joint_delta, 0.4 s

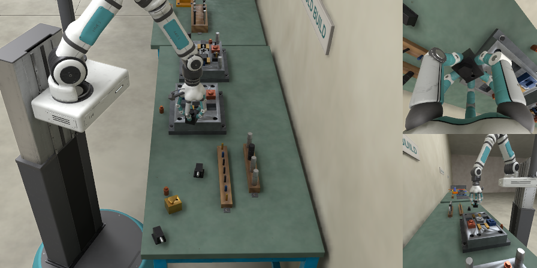R joints -44 33 119 0 28 -52, 383 317 996, 0 0 -100, -10 99 0, 46, tips 0 -34 146, 26 -8 146, 14 25 145, -15 25 145, -26 -9 146. Torso joints 846. Base. Camera 1019 -1078 2164, -30 71 -64, 92 40 1

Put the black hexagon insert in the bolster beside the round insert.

R477516459497521848485t500532483i460512469m498463480r503463481l540513469 B500500500
